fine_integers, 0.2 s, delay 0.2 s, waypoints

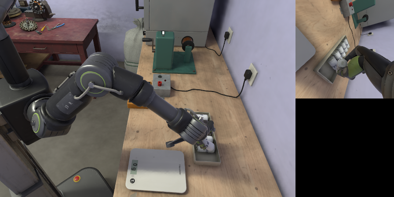R 485 -461 97, 27 -38 -89, 76 65 -5, 20, tips 17 22 113, 19 66 113, 7 50 62, -12 47 57, -26 45 52. Camera 35 -656 718, 48 56 -67, 75 -66 0
48464,-46131,9692,11171,24659,-3375,1967,1673,2236,11335,1887,6633,11279,658,5012,6242,-1209,4729,5650,-2550,4485,5209

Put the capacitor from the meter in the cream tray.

48409,-48814,9449,10893,24054,-3798,397,1709,3228,11135,1962,6096,11201,656,5012,6231,-1210,4733,5622,-2520,4390,5310
